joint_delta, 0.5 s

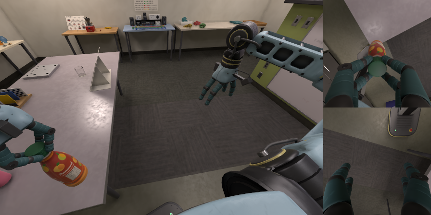R joints 12 102 4 112 -72 100 113, 374 -414 1115, 0 0 -100, 0 100 0, 112, tips 19 -66 131, 19 66 131, -19 66 131, -19 -66 131. L joints 109 55 -81 118 -68 106 26, 376 186 1147, -1 0 -100, 74 -67 -1, 16, tips 19 16 130, 19 -16 130, -19 -13 129, -19 12 130. Torso joints 722. Base. Camera 128 -36 1425, 64 -31 -71, -43 -90 0

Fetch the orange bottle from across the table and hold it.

R503498497500499501500500 L502499501499502502501485t499475487i504537473m505527484r505472484 B485506493
